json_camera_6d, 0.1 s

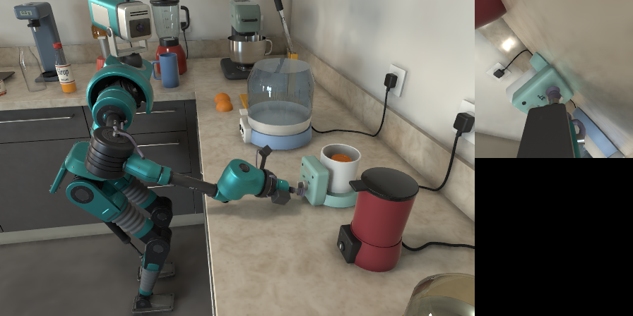R 164 87 827, 89 23 40, -45 62 65, 40. Camera 530, -1 -86 -51
{"arm": {"position": [0.164, 0.087, 0.827], "rotation": [0.097, 0.753, -0.651, -0.450, 0.617, 0.646], "gripper": 0.040}}

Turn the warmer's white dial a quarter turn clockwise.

{"arm": {"position": [0.164, 0.087, 0.826], "rotation": [0.097, 0.752, -0.652, -0.449, 0.618, 0.646], "gripper": 0.040}}
